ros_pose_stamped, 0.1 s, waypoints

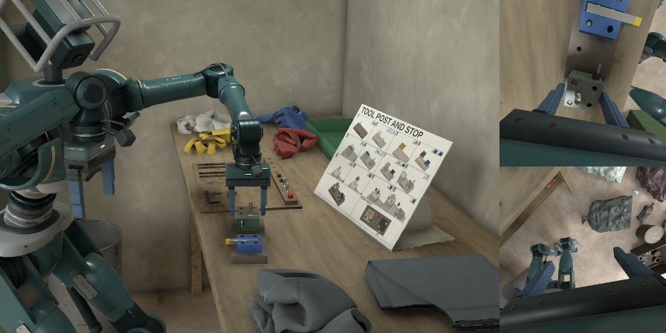R 290 -331 1059, 0 0 -100, 0 -100 0, 110. L 466 135 867, 0 0 -100, -96 -28 0, 66. Base. Camera 857 -1369 1519, -24 92 -32, 97 25 0
right_pose: {position: {x: 0.2895, y: -0.3311, z: 1.0587}, orientation: {x: -1.000, y: 0.000, z: 0.000, w: 0.000}}
right_gripper: {position: 0.1100}
left_pose: {position: {x: 0.4664, y: 0.1350, z: 0.8673}, orientation: {x: -0.799, y: 0.601, z: -0.001, w: 0.002}}
left_gripper: {position: 0.0658}
base: {forward: 0.0000, left: 0.0000, turn_left: 0.000}

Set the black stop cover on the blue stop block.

right_pose: {position: {x: 0.2895, y: -0.3311, z: 1.0588}, orientation: {x: -1.000, y: 0.000, z: 0.000, w: 0.000}}
left_pose: {position: {x: 0.4664, y: 0.1351, z: 0.8752}, orientation: {x: -0.799, y: 0.601, z: -0.001, w: 0.002}}
left_gripper: {position: 0.0664}
base: {forward: 0.0004, left: 0.0002, turn_left: 0.000}
